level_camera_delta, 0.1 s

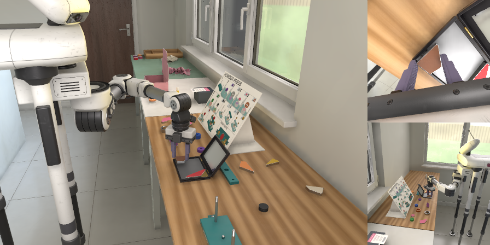R -14 583 1077, -1 100 0, 93 1 -36, 45. Base. Camera 617, 0 38 93, 100 0 0

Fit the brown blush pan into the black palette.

R498505501500500500495 B500500500
